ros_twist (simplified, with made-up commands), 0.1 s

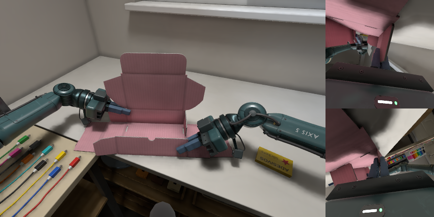R 395 -55 34, -8 83 -55, -97 7 24, 6. L 534 125 60, -4 -95 -31, 100 -4 -1, 2. Base. Head 0 40. Camera 114 0 423, 77 0 -64, 0 -100 0

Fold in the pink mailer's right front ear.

right_twist: {linear: {x: -0.016, y: -0.003, z: 0.002}, angular: {x: -0.05, y: -0.60, z: 0.00}}
right_gripper: {position: 0.000}
left_twist: {linear: {x: 0.000, y: 0.000, z: 0.000}, angular: {x: 0.00, y: 0.00, z: 0.00}}
left_gripper: {position: 0.000}
cmd_vel: {linear: {x: 0.000, y: 0.000}, angular: {z: 0.00}}
head: {pan: 0.00, tilt: 0.00}
